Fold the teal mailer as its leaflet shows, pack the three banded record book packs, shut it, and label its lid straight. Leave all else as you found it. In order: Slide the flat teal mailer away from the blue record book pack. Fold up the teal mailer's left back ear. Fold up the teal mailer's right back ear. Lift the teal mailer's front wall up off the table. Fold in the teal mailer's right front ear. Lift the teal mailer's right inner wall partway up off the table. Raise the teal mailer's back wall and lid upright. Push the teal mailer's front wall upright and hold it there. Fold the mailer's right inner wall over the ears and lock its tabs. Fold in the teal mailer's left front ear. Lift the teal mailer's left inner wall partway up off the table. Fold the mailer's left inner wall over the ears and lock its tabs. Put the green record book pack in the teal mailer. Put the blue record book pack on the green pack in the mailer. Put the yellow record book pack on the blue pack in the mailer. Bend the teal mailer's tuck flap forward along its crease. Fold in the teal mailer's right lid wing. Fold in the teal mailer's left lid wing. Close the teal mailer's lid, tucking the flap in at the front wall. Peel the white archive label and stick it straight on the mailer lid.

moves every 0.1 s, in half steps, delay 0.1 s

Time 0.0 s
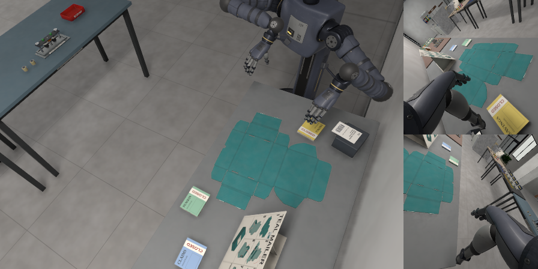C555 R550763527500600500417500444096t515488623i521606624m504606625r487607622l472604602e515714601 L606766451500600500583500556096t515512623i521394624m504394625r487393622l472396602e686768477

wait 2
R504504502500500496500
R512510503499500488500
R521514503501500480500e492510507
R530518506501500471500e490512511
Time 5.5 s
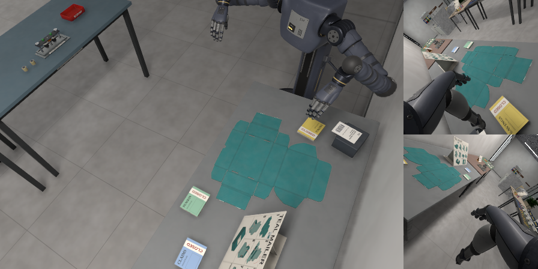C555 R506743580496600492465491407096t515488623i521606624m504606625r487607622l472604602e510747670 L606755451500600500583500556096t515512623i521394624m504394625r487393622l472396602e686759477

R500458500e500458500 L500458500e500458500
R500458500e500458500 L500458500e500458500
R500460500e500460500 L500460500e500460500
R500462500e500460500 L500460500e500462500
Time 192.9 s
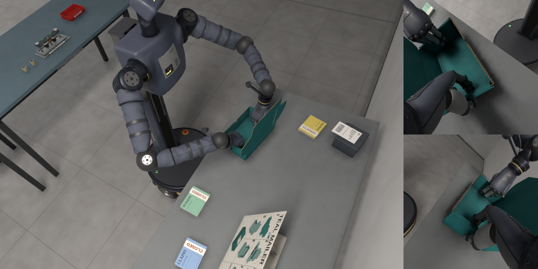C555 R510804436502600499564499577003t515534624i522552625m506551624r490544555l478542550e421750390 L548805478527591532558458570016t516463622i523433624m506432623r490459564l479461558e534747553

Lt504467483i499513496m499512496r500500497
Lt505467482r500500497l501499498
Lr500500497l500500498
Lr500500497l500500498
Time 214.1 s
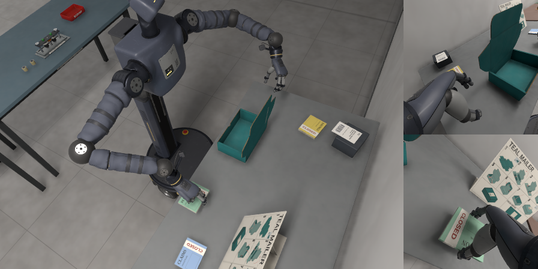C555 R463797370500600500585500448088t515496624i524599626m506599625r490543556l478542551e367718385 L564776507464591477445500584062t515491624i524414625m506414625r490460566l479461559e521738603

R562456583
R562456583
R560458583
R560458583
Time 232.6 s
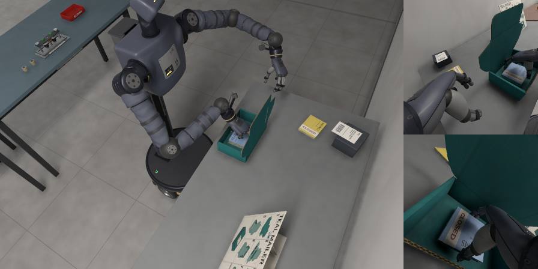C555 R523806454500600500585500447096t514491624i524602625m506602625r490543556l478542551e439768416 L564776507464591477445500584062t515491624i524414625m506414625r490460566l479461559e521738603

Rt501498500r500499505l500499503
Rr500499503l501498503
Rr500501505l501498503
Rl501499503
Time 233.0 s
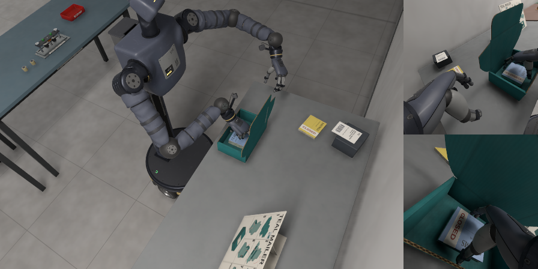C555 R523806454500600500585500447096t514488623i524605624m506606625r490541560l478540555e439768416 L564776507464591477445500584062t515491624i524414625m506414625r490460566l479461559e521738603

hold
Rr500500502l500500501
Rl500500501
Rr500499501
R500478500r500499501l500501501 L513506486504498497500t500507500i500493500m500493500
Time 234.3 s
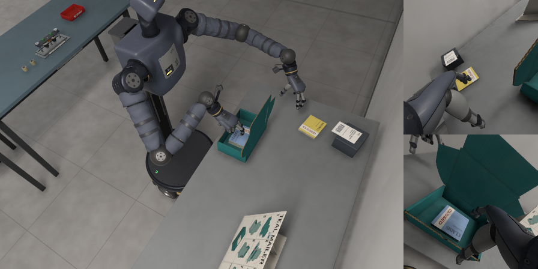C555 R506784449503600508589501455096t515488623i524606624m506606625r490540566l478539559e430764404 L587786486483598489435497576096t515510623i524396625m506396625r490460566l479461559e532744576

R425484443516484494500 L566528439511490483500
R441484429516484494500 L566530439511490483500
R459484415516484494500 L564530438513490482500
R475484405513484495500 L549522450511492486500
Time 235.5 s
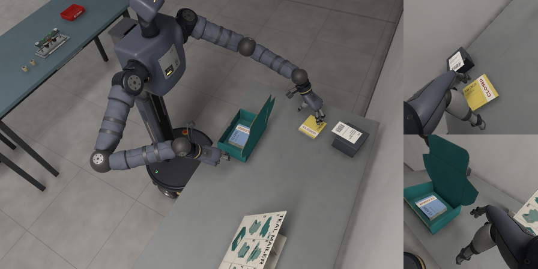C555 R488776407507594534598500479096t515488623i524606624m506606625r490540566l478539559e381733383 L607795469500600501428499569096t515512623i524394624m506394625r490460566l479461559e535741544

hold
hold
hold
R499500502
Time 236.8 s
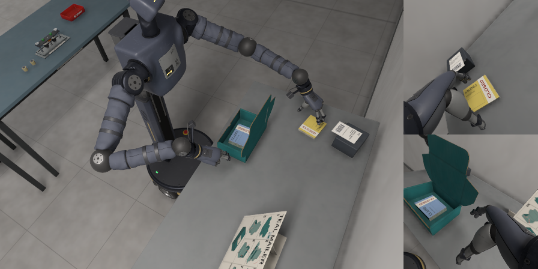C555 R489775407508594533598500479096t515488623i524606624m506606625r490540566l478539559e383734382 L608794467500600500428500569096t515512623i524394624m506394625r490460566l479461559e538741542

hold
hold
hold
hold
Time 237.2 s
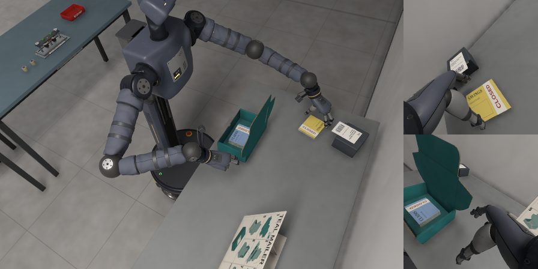C555 R498777403506594534598501480096t515488623i524606624m506606625r490540566l478539559e389734379 L616796465499600501427498569096t515512623i524394624m506394625r490460566l479461559e543741540

hold
hold
hold
hold
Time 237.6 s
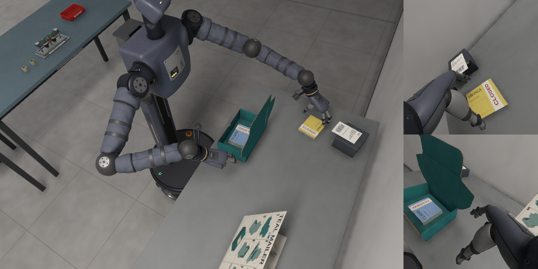C555 R495776403507594534598500479096t515488623i524606624m506606625r490540566l478539559e388734379 L614795465500600501428499569096t515512623i524394624m506394625r490460566l479461559e542741540

hold
hold
L499524497
L500550496
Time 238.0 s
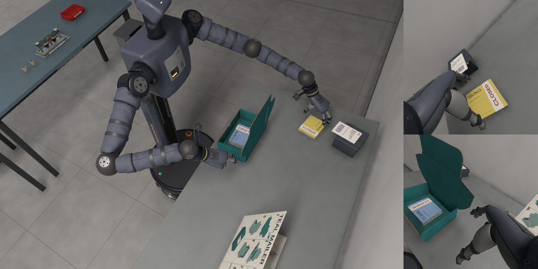C555 R495776404507594534598500479096t515488623i524606624m506606625r490540566l478539559e388734379 L614794465500600501428500569096t515512623i524394624m506394625r490460566l479461559e542741539

L496560498500498500500
L496552498
L497544501
L500530500
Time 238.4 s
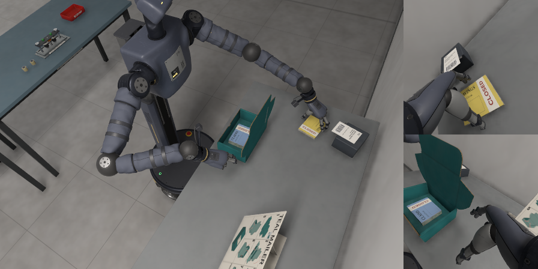C555 R495776403507594534598500479096t515488623i524606624m506606625r490540566l478539559e388734379 L613806464500600501427499568096t515512623i524394624m506394625r490460566l479461559e540745536

L500518500
hold
hold
Lt500497501i499504501m500504500
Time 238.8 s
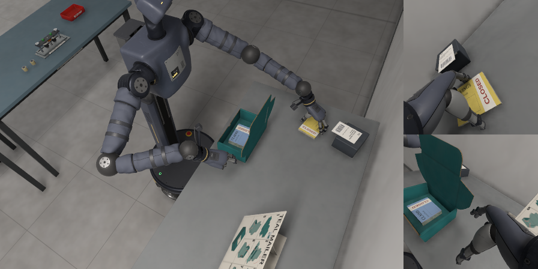C555 R495776403507594534598500479096t515488623i524606624m506606625r490540566l478539559e388734379 L613810464500600501427500568096t515512623i524394624m506394625r490460566l479461559e539746534

Lt500489501i499512501m500512500
Lt500489501i500512501m500512500
Lt500490500i500498500m500512500
Lt501491502i500501501m500501500
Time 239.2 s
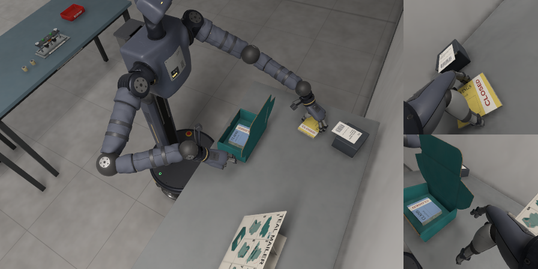C555 R495776403507594534598500479096t515488623i524606624m506606625r490540566l478539559e388734379 L613810464500600501427500568090t515507624i524402625m506402625r490460566l479461559e539746534

Lt500484503i499509502m500506501r500500497l500500498
Lt499477503i499515502m500511500l501500497
Li499512501r500500497
Lt500477502i499512501m500512500r500500497l501499497
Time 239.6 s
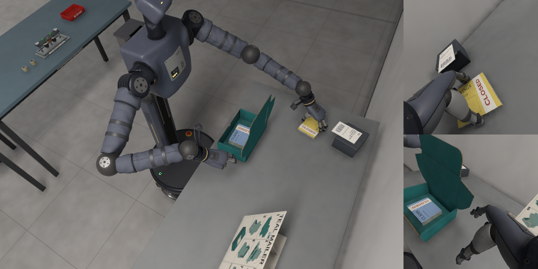C555 R495776403507594534598500479096t515488623i524606624m506606625r490540566l478539559e388734379 L613810464500600501427500568089t515505625i524401626m506401625r490460564l479461557e539746534

Lt501476502r500500497
Lr500500497l500500498
Lr500500497l500500498
hold
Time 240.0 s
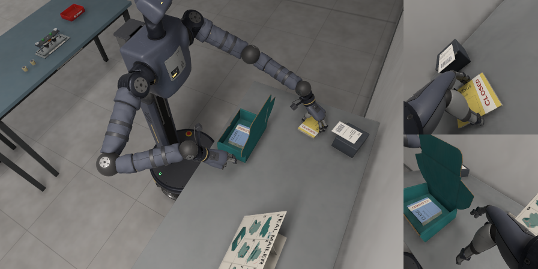C555 R495776403507594534598500479096t515488623i524606624m506606625r490540566l478539559e388734379 L613810464500600501427499568088t515505625i523402625m506401625r491460560l479460554e539746534

hold
L500488500r499499498l500499499
L500472500
L502442501
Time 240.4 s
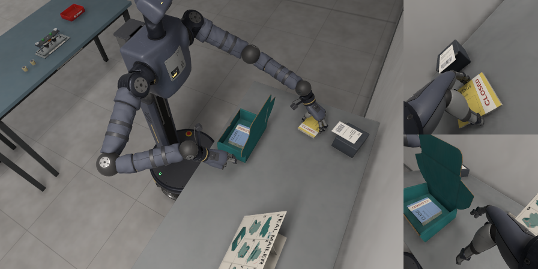C555 R495776403507594534598500479096t515488623i524606624m506606625r490540566l478539559e388734379 L613809464500600501427499568088t515505625i523402625m506401625r490460557l479460552e539746535

L500424500r500498499l500499499
L500444500
L499480502
hold
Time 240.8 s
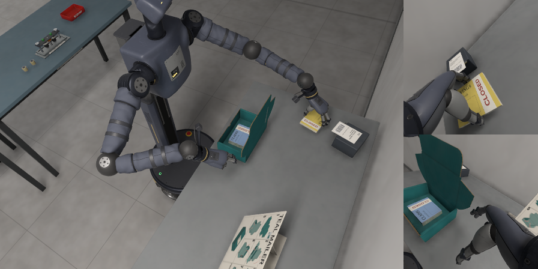C555 R495776403507594534598500479096t515488623i524606624m506606625r490540566l478539559e388734379 L613797464500600501427500568088t515505625i523402625m506401625r490458556l478458551e542743539

hold
hold
hold
L470490525500498500500
L438482550500494500500e497522603
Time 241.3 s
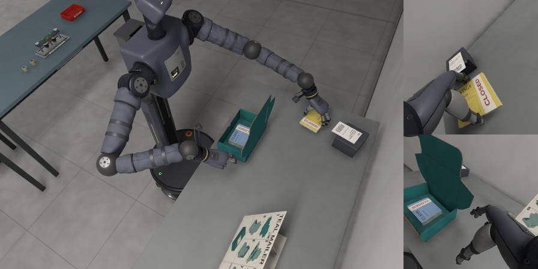C555 R495776403507594534598500479096t515488623i524606624m506606625r490540566l478539559e388734379 L613797464500600501427500568088t515505625i523402625m506401625r490458556l478458551e542743539

L421478566500492500500e491518618
L417476569499492502500e486510611
L415478570499492502500
L414478567499492502500
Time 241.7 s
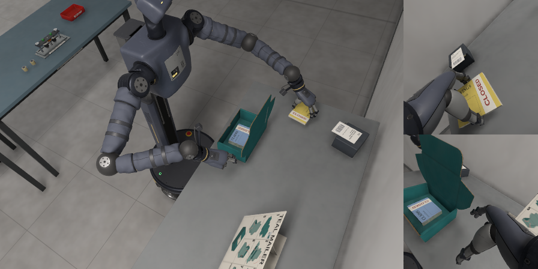C555 R495776404507594534598500479096t515488623i524606624m506606625r490540566l478539559e388734379 L598793476500600500424500564088t515505625i523402625m506401625r490458556l478458551e540747562

L414476567500492500500
L415476570502490501500
L415476570501490503500
L414476567499492502500
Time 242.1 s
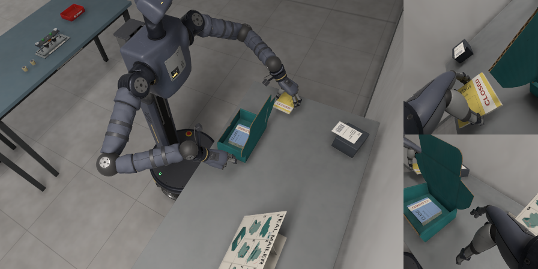C555 R495776403507594534598500479096t515488623i524606624m506606625r490540566l478539559e388734379 L580788491501600500419501559088t515505625i523402625m506401625r490458556l478458551e534746582

L408478551499492502500
L401480530501492503500e483484540
L403484493502494501500e497508496
L414490453502496501500e511538450
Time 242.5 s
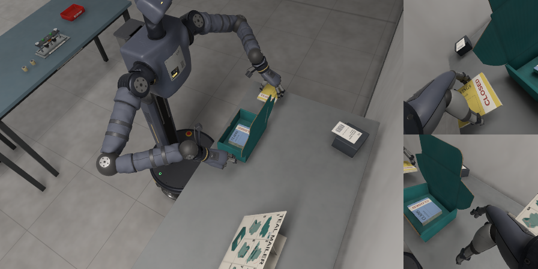C555 R495776404507594534598500479096t515488623i524606624m506606625r490540566l478539559e388734379 L560784501500600499416501554088t515505625i523402625m506401625r490458556l478458551e528742595

L424498423e516558412
L436500408e517560392
L439500406e511554385
L441500407e506544383
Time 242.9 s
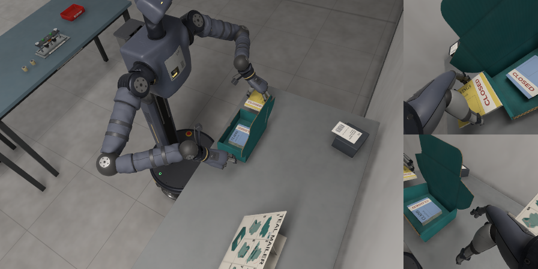C555 R495776403507594534598500479096t515488623i524606624m506606625r490540566l478539559e388734379 L543783487500600500415500553088t515505625i523402625m506401625r490458556l478458551e531752579

L441502407e497536383
L441502407e492530385
L441500407e485522388
L443500408e479514392
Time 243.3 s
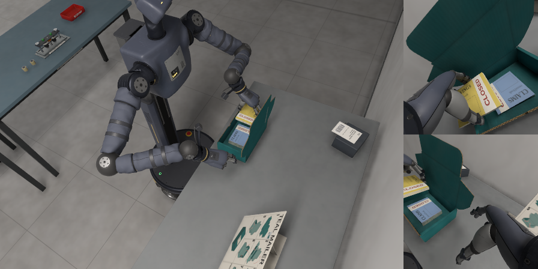C555 R495776403507594534598500479096t515488623i524606624m506606625r490540566l478539559e388734379 L531783467500600500415500553088t515505625i523402625m506401625r490458556l478458551e531761554

L458500435
L481500475
hold
L503498504
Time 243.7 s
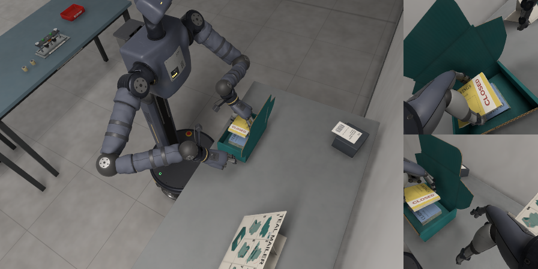C555 R495776403507594534598500479096t515488623i524606624m506606625r490540566l478539559e388734379 L522783453500600501415500553088t515505625i523402625m506401625r490458556l478458551e527763538

L502500501
L500522500
L500550500
L501568503
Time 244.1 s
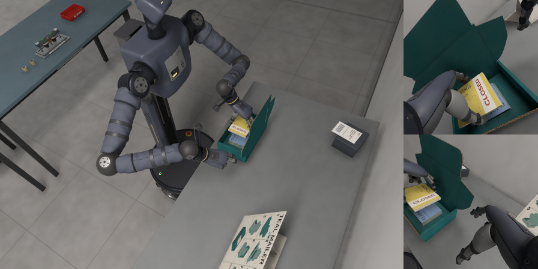C555 R495776403507594534598500479096t515488623i524606624m506606625r490540566l478539559e388734379 L522785453500600500415500553088t515505625i523402625m506401625r490458556l478458551e527763539

L501570503
L501554503
L500532500498502499500e499504511
L498518499
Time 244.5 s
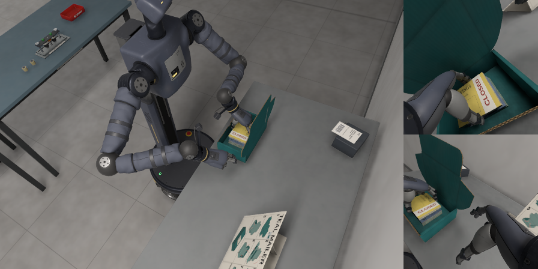C555 R495776403507594534598500479096t515488623i524606624m506606625r490540566l478539559e388734379 L523799454500600501415500553088t515505625i523402625m506401625r490458556l478458551e524768543

L500516500500500500500t501479502i500511502m500510500r500499499
L499512502t500491501i500505501m500505500
Lt500501500i500499500m500499500r500501500
L500500500t500502500i500498500m500498500r500501500
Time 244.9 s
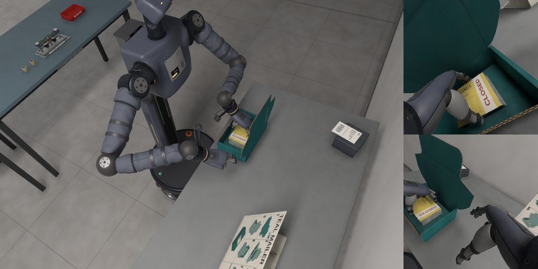C555 R495776403507594534598500479096t515488623i524606624m506606625r490540566l478539559e388734379 L523803453500600500415500553089t515505624i524401625m506401625r490457556l478458551e524768544

Lt500502500i500497500m500497500
Lt500502500i500497500m500496500
Lt500504499i500496499m500495500r500500503l500501501
Lr500501503l501502505
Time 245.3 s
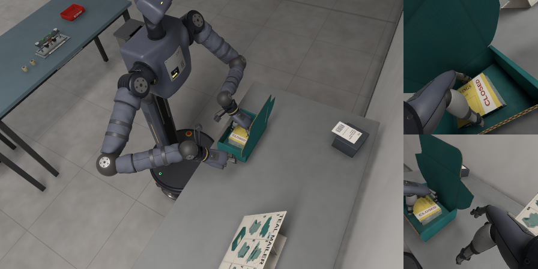C555 R495776403507594534598500479096t515488623i524606624m506606625r490540566l478539559e388734379 L523803453500600500415500553096t514509624i524397625m506398625r490458556l478458551e523768544

Lt501502499r500501507l500501504
Ll500501503
Ll500500502
Lr500500502
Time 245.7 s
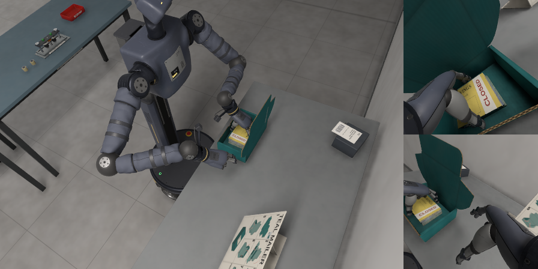C555 R495776403507594534598500479096t515488623i524606624m506606625r490540566l478539559e388734379 L523803453500600500415500553096t515512623i524395624m506394625r490459563l478460555e523768544

Lr500500502l500500502
hold
Lr500500502l500500502
hold
Ll501500501
Ll501501501
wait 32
R506496496510510494500t500506502i500491502m500495500 L500458500
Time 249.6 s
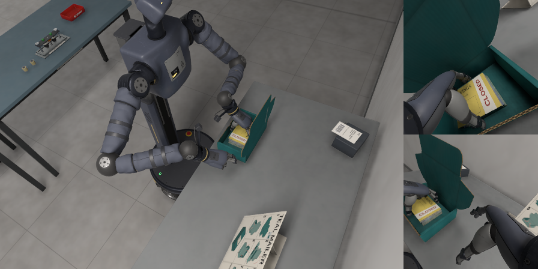C555 R495776403507594534598500479096t515488623i524606624m506606625r490540566l478539559e388734379 L523803453500600500415500553096t515512623i524395624m506394625r490459566l479461560e523768544

R513494495518520486500t500513502i500484502m500488500 L497416501t500490502i500507501m500504500
R514492494521526484500t500513501i500485501m500488500 L494400504495502497500t500482502i500516501m500512500
R514492494523526485500t500510500i500490500m500488500 L491402509489502495500m500512500e522476491
R516492494522524486500i500491500m500488500 L488402516483502494500t500489500i500512500m500512500e522476500
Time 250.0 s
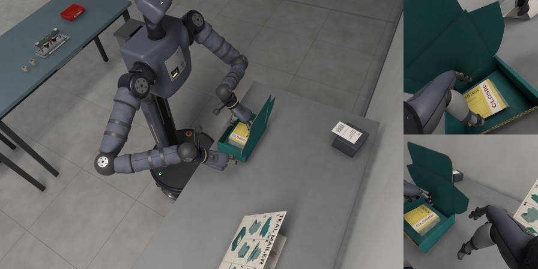C555 R498775403519589542594496467080t514498625i524591626m506595625r490540566l478539559e386733380 L522789454501600498416502554086t515503624i524404625m506400625r490459566l479461560e526765541

R518494495520524485500i500490500m500488500 L483404521479504492500t500489500i500512500m500512500
R517494497521526484500t500502498i500490500m500488500 L482406523479506492500t500486500i500512500m500512500
R515494496521526484500t500508500i500488500m500488500 L483406521478506491500t500488500i500512500m500512500
R515494496521524484500t500510500i500494500m500493500 L490406515474504490500t500490500i500507500m500512500
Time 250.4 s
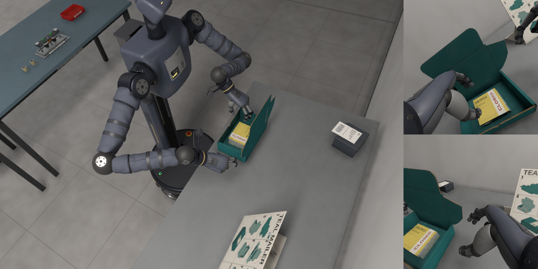C555 R502773402537578551586493449060t515505625i524579626m506580626r490540566l478539559e383735381 L519768457506598484418514555053t515486625i524420625m506416625r490459566l479461560e530761542

R516494494521524484500t500511500i500495500m500495500 L502408510472504489500t500498500i500505500m500510500e521474503
R518494495520526485500t500510500m500497500 L525420499472506489500t500497500i500504500m500505500
R517494497520526485500t500500499i500497500m500499500 L546434489470506488500i500502500m500501500
R516496499523526485500t501505499i499496499m500495499r500500499l501500499 L564448478469506487500t500490498i499505499m500503499r500500498l500499498
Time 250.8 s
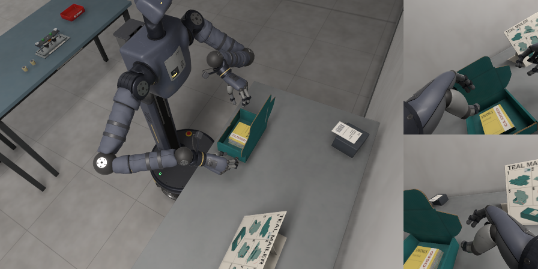C555 R506771401555564554574493433039t515517625i524571626m506571625r490540566l478539559e381742385 L520748458513592464422532553035t515479625i524429625m506429625r490459566l479461560e534756544

R516496499523524485500t500504500i500500499m500499500r500500501l501500500 L577462471469506487500t500496499i500502500m500502500r500500499l500499500
R517494497520524485500i500501500 L583468467469506487500t500501500i500499500m500501500e502496559
R517494497520524485500t500502500i500501500m501500500r500500501 L580472468470506488500r500500501l500500501e501496547
R510498498513516491500t501509498i499496499m500496498r500500498l500500499 L552484481481504493500i500499500e498500528
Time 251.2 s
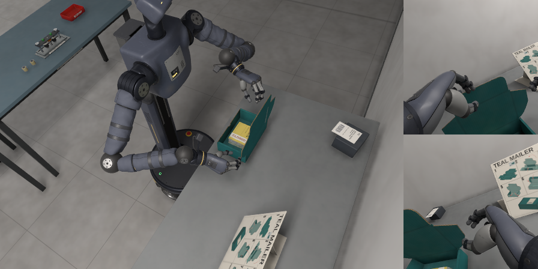C555 R510769400571548552560498420033t515521624i524569625m506569625r490540566l479539559e381756395 L536738452520580444428551547027t515473624i524431625m506430625r490459565l479460559e536754555

Rt500502500i500501500m500501500r500500499l499500500 Le497502510
Rl500500501 L501500498
Rr500500501l500500501
hold
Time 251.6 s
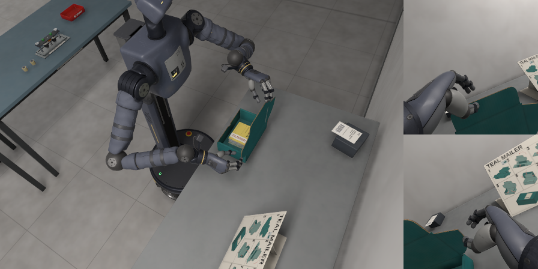C555 R512769400576542549554500416029t515525624i524569625m506569625r490540565l478539559e382763400 L542735449521575437431557544030t515476624i523430625m506430625r490459566l479460560e536754558

hold
hold
hold
hold
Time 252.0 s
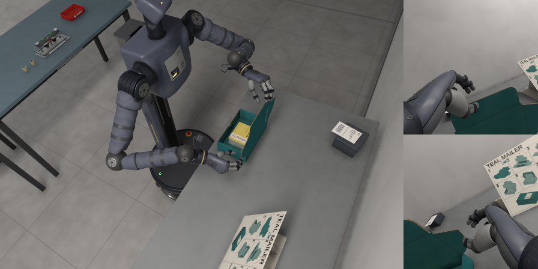C555 R512769400576542549554500416031t515524624i524570625m506570625r490540566l479539560e382763400 L543735449521575437431557544030t515476624i523430625m506430625r490459566l479460560e535754558

R513500520500502500500t500503500i500499500m500499500 L501518498498500499500t500498500m500501500
R526500537500504500500t501511498i500495499m500495499r500500498l500500498 L504538495t501490498i500504499m500504499r500500498l500500498
R531498546500506500500t500505500i500495500m500495500r499500500l501500500 L508546497t500495500i500504500m500505500r499500500l500501500
R528498543498506499500t500502500i500496500m500495500 L505542498t499497500
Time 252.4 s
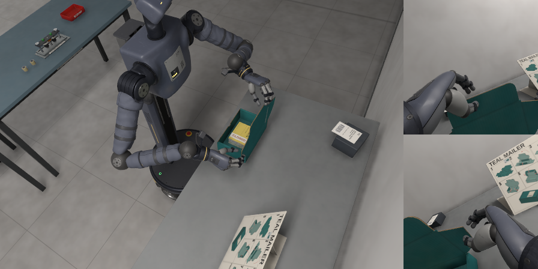C555 R515769405577542548552500415022t516530624i524567625m506567625r490540565l478539559e386768404 L543740448521574436431558544023t516470623i524433625m506433625r490459565l479460559e534757559

R516500526500504500500t499497500i500499500m500499500r500500501l500500501 L501526498i500503501m500503501r500500501
Rt500509498i499496499m500496499r500500499l500500499 Lt500496499i500502499m500502499
Rt500501500i500498500m500499500r501500500l500500499 Lt502485496i499507498m500507497r500500497l501499498
Rt500504499i500498500m500497499r500500499 Lt500499500i500502500m500501500r500501500l501500500
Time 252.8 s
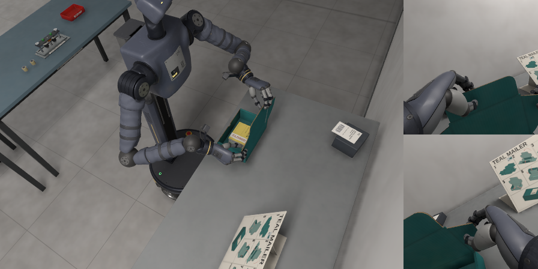C555 R518769409578542546550500414014t515534623i523563625m506563625r490540565l479539559e391774410 L543745448521574436431558544016t515467623i523436625m506437625r490460566l478461560e531759561

Rt501511497i499494499m500493498r500500497l500500498 Lt500495499i500504500m500503500r500500499l500500499
Rt502521492i499489496m499489495l501500497 Lt499503502i501501501m500502502r500500501l500500501
Rt502520491i499489496m499489495r500500497 Li500503501m500503501
R500498500t502516493i499492497m499489495r500500497l501501498 Lt499500502i500503501m500504501r500500501
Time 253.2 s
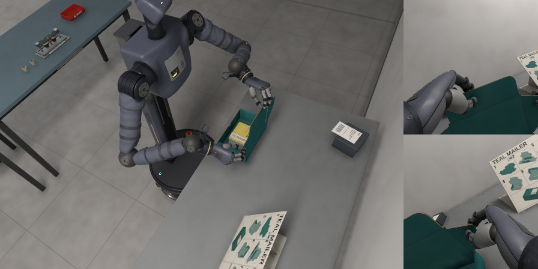C555 R518769410578542546550500414000t516543621i523556623m506559623r490540563l479539557e391774410 L544745448521574436431558544008t515463623i524440625m506441625r490460565l479461559e531759561

Rt502514494m500489496l501501498 Lt500498501i500505500m500505500
Rt502515494r500500497l500500498 L500500500t500496500i500500499m500505500
Rt503516493i499493498m499489495l500500498 Lt500500499m500506499
Rt503517493i499492498m499488495r500501497l500500498 Lt501488496i499508498m500504498r500500499l500500499
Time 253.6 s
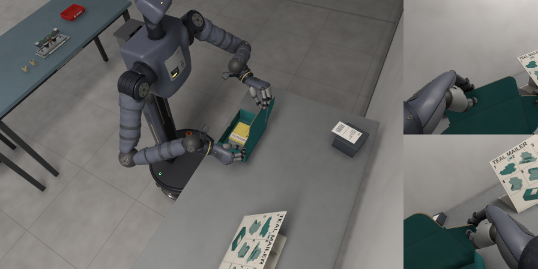C555 R518769409578542546550500414000t515543621i523555623m507558624r490540560l479540554e391774410 L544745448521574436431557544004t515463625i524441626m506446626r490460566l479461559e531759561

Rl500501498 Lt502479492i498514496m499508495r500500497l500500497
Lt503472487i497516494m499511493l501500497
Rt503519492i498490496m499487494r499501499l500501499 Lr500500497
Li497515494r500500497l501499498
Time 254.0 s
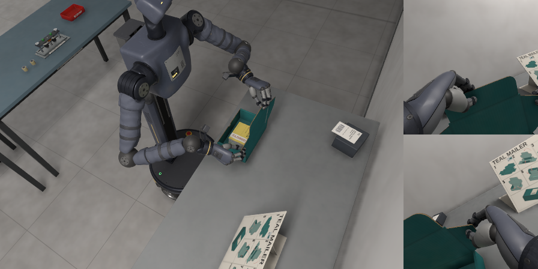C555 R518769409578542546550500414000t516543621i523555624m507557624r490541557l478541552e391774410 L544745448521574436431557544000t515460624i524444625m507448624r490460563l479461557e531759561

Lt503474488l501499498
Rm498486493r500502499l500501499 Lr500500497l500500498
L497498501499500497500l500500498
L490502506493500488500i496514494r500499497l500500498
